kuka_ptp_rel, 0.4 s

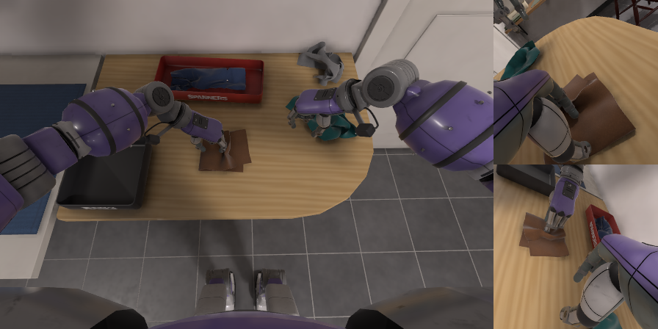R joints 38 47 -44 103 68 -56 -29, 413 -143 128, -1 0 -100, 46 89 0, 25, tips 15 19 124, 15 74 126, 6 43 74, -10 40 66. L joints 52 32 -67 69 93 -54 -78, 415 101 18, -1 -1 -100, 5 100 -1, 23, tips 15 -20 124, 15 -73 126, 6 -44 74, -10 -41 66. Torso joints 517. Base. Head 0 66. Camera 89 0 639, 41 0 -91, 0 -100 0

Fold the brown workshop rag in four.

R: PTP_REL {A1 0.05, A2 -0.02, A3 0.01, A4 -0.01, A5 0.00, A6 -0.04, A7 0.01}
R: GRIP(24.6)
L: PTP_REL {A1 -0.26, A2 -0.28, A3 0.43, A4 -0.93, A5 0.73, A6 -0.10, A7 -1.33}
L: GRIP(22.3)
